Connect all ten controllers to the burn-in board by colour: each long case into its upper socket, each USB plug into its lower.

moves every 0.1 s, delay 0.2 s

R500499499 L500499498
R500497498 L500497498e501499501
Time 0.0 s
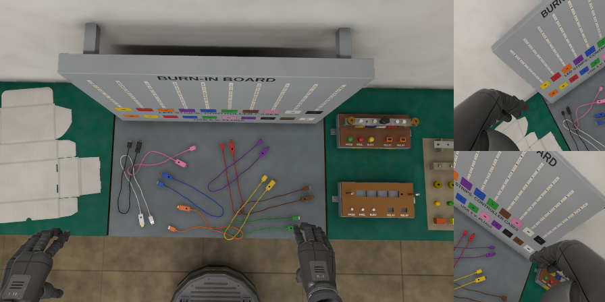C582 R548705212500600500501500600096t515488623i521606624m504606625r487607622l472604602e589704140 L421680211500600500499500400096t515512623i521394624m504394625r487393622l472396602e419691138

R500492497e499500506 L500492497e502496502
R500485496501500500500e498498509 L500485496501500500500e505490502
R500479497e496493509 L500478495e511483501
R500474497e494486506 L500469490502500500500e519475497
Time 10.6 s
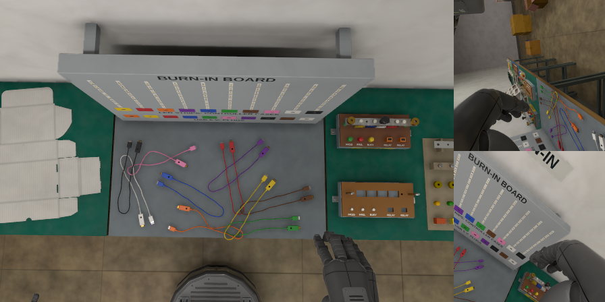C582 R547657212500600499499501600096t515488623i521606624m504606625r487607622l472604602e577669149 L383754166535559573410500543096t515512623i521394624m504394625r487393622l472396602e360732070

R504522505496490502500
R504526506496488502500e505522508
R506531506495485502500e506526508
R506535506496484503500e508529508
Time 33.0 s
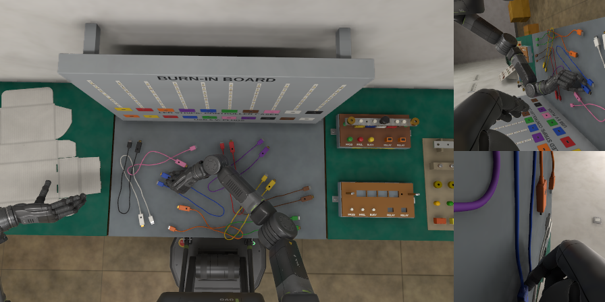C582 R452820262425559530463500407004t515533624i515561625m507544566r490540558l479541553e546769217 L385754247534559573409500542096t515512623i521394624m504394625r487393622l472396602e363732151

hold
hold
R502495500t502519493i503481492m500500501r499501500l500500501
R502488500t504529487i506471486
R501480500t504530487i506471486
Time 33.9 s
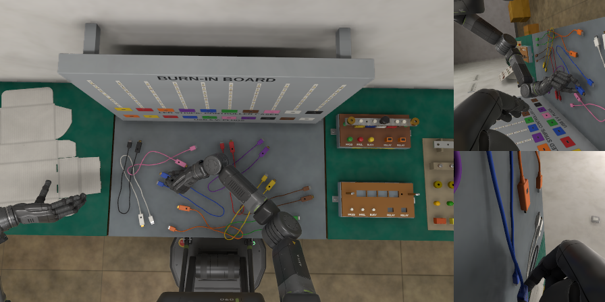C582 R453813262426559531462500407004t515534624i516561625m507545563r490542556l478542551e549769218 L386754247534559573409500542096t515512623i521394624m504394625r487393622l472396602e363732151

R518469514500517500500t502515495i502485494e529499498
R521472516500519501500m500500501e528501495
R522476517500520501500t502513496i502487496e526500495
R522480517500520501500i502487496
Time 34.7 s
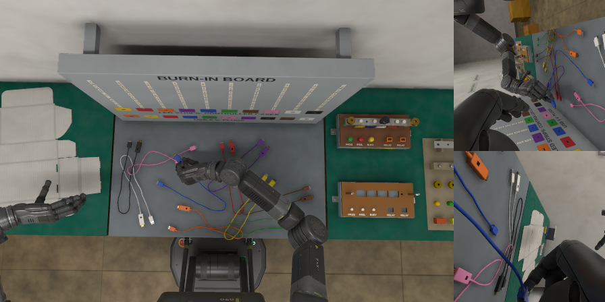C582 R467793274447559561425500434005t515533624i515561625m507545563r490543556l478542551e569769216 L386754247534559573409500542096t515512623i521394624m504394625r487393622l472396602e363732152

R521482517500520501500
R521481517500520500500
R522482517500520500500
R523481520500521500500
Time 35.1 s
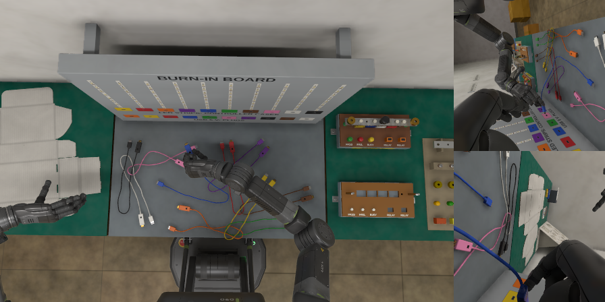C582 R476786281465559573410499457005t515533624i515561625m507545563r490543556l478542551e574769213 L386754247534559573409500542096t515512623i521394624m504394625r487393622l472396602e363732152

R523482522500520501500
R520484524500518500500
R517487524500515500500
R512491524500511500500e486500505
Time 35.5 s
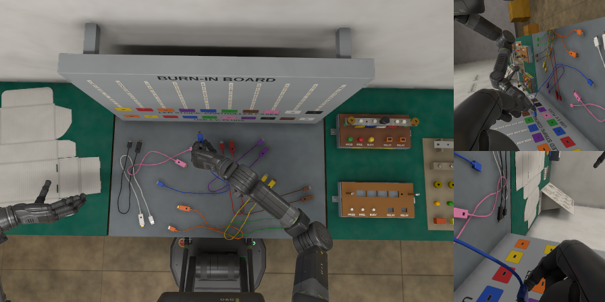C582 R485779290485559579401498483005t515533624i515561625m507545563r490543556l478542551e573771211 L385754247534559573409500542096t515512623i521394624m504394625r487393622l472396602e363732152

R508496523500508500500
R504499520500505500500
R503501515
R502501509
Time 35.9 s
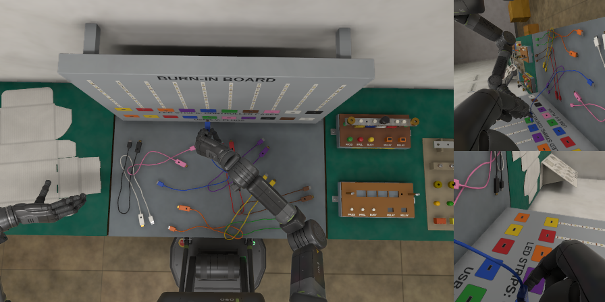C582 R490776299497559580400499497005t515533624i515561625m507545563r490543556l478542551e569771213 L385754247534559573409500542096t515512623i521394624m504394625r487393622l472396602e363732152

hold
hold
hold
R500499502
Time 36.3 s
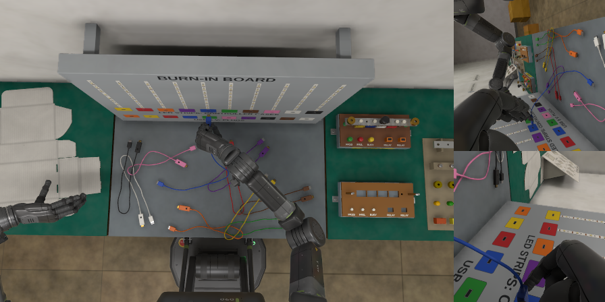C582 R490777302498559581400499499005t515533624i515561625m507545563r490543556l478542551e568770214 L386754247534559573409500542096t515512623i521394624m504394625r487393622l472396602e363732152

R500499505499500500500
R500499507
R501499507
R501499506
R501499505500500499500
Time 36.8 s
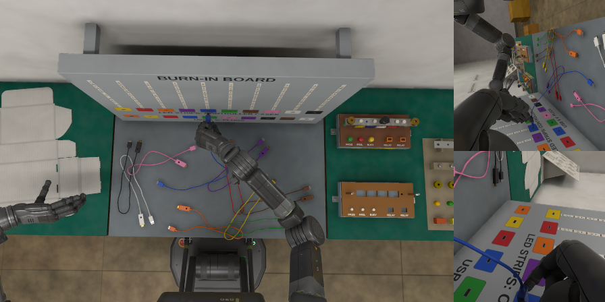C582 R490777304498560580400499499005t515533624i515561625m507545563r490543556l478542551e567769216 L385754247534559573409500542096t515512623i521394624m504394625r487393622l472396602e363732152

R501499504499500497500
R500499503500499494500
R500499503500498492500
R501500504500498491500
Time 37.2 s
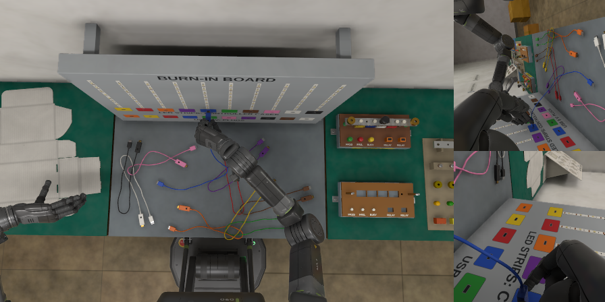C582 R490776306500560580400503498005t515533624i515561625m507545563r490543556l478542551e566767218 L386754247534559573409500542096t515512623i521394624m504394625r487393622l472396602e363732152

R502500504500498499500t501516495i503483494
R504500504500499506500t501520493i504480492
R504500505500499503500t500523491i504477490
R502499506500499496500t500525490i504474488
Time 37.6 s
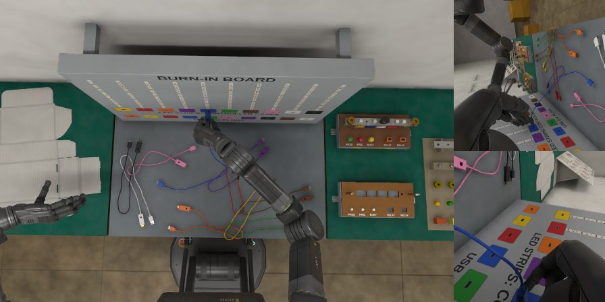C582 R489776306501560580400507496004t516534624i516561625m507545563r490543556l478542551e566765220 L385754247534559573409500542096t515512623i521394624m504394625r487393622l472396602e363732151

R501499507500500496500t501528488i504471486
R502500508500500501500t501530487i504470485
hold
R503501505500500502500t501530486
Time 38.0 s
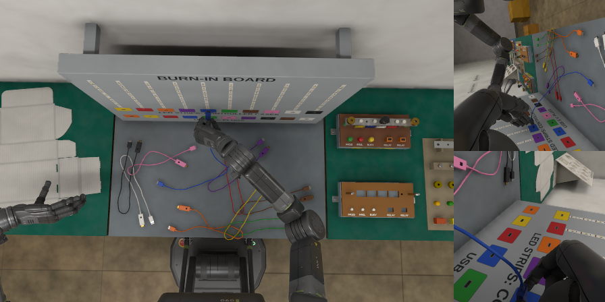C582 R489776307501561580400508495004t517534624i516560625m507545563r490543556l478542551e566765221 L385753247534559573409500542096t515512623i521394624m504394625r487393622l472396602e363732151

hold
hold
hold
R502500500501503504500
R501500498501504507500
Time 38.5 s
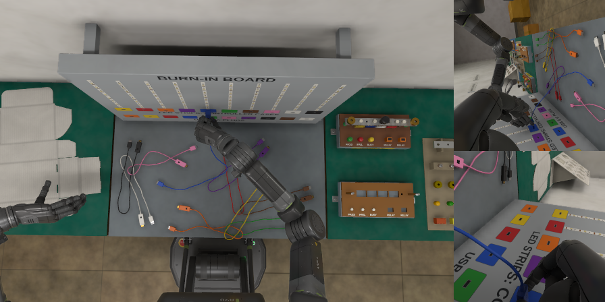C582 R490776308499561579400506495003t516534624i516561625m507545563r490543556l478542551e566765221 L386753247534559573409500542096t515512623i521394624m504394625r487393622l472396602e363732152

R501500499500504507500
R501499500t501522491i504476489m500500499
R501499501t501514495i503484494r500501499l500501499
hold
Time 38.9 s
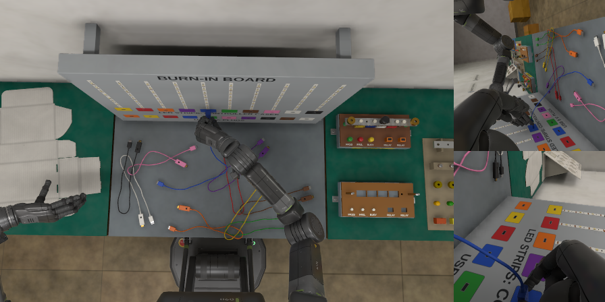C582 R490777308498561580400499499003t514534624i516561625m507545563r490543556l478542551e566767218 L386754247534559573409500542096t515512623i521394624m504394625r487393622l472396602e363732152

Rt500517494i500481493l501500500
Rt500516495i501483494
Rt501513496i501487495
hold
Rt502517495i503484494m500500501
Li499500500m500507500r500502500
Li497500500m500533494r500520501l501508504
Rr500500501 Li495500500m501555473r501551487l503537506
